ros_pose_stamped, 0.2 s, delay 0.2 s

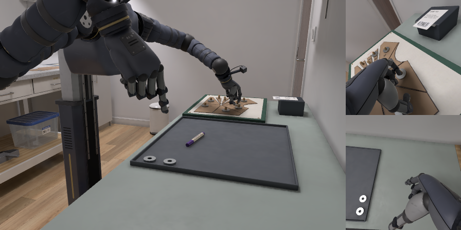R 426 -456 255, -26 48 -84, 88 -23 -41, 72, tips 15 -12 123, 15 106 124, 6 44 75, -10 40 66, -21 39 60. L 491 420 53, 17 -4 -98, -22 -98 0, 31, tips 16 -15 108, 16 -79 108, 7 -44 74, -10 -40 66, -21 -39 59. Base. Camera 687 -977 363, -34 90 -26, 94 35 0
right_pose: {position: {x: 0.4257, y: -0.4558, z: 0.2546}, orientation: {x: -0.784, y: -0.552, z: -0.031, w: 0.282}}
right_gripper: {position: 0.0719}
right_thumb: {thumb_x: 0.0151, thumb_y: -0.0123, thumb_z: 0.1230}
right_index: {index_x: 0.0154, index_y: 0.1056, index_z: 0.1238}
right_middle: {middle_x: 0.0060, middle_y: 0.0437, middle_z: 0.0746}
right_ring: {ring_x: -0.0097, ring_y: 0.0398, ring_z: 0.0662}
right_little: {little_x: -0.0215, little_y: 0.0390, little_z: 0.0599}
left_pose: {position: {x: 0.4908, y: 0.4201, z: 0.0535}, orientation: {x: 0.990, y: -0.111, z: 0.087, w: 0.010}}
left_gripper: {position: 0.0313}
left_thumb: {thumb_x: 0.0161, thumb_y: -0.0149, thumb_z: 0.1078}
left_index: {index_x: 0.0158, index_y: -0.0789, index_z: 0.1081}
left_middle: {middle_x: 0.0066, middle_y: -0.0436, middle_z: 0.0740}
left_ring: {ring_x: -0.0100, ring_y: -0.0401, ring_z: 0.0657}
left_little: {little_x: -0.0213, little_y: -0.0390, little_z: 0.0593}
base: {forward: 0.0000, left: 0.0000, turn_left: 0.000}

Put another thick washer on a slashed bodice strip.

right_pose: {position: {x: 0.4257, y: -0.4558, z: 0.2547}, orientation: {x: -0.784, y: -0.552, z: -0.031, w: 0.282}}
right_thumb: {thumb_x: 0.0149, thumb_y: -0.0120, thumb_z: 0.1231}
right_index: {index_x: 0.0154, index_y: 0.1057, index_z: 0.1241}
right_middle: {middle_x: 0.0059, middle_y: 0.0434, middle_z: 0.0746}
right_ring: {ring_x: -0.0098, ring_y: 0.0398, ring_z: 0.0661}
right_little: {little_x: -0.0213, little_y: 0.0390, little_z: 0.0598}
left_pose: {position: {x: 0.4995, y: 0.3217, z: 0.0535}, orientation: {x: 0.964, y: -0.252, z: 0.084, w: 0.021}}
left_gripper: {position: 0.0314}
left_thumb: {thumb_x: 0.0161, thumb_y: -0.0149, thumb_z: 0.1079}
left_index: {index_x: 0.0157, index_y: -0.0783, index_z: 0.1082}
left_middle: {middle_x: 0.0066, middle_y: -0.0437, middle_z: 0.0736}
left_ring: {ring_x: -0.0100, ring_y: -0.0402, ring_z: 0.0653}
left_little: {little_x: -0.0211, little_y: -0.0391, little_z: 0.0593}
base: {forward: 0.0000, left: 0.0001, turn_left: 0.000}
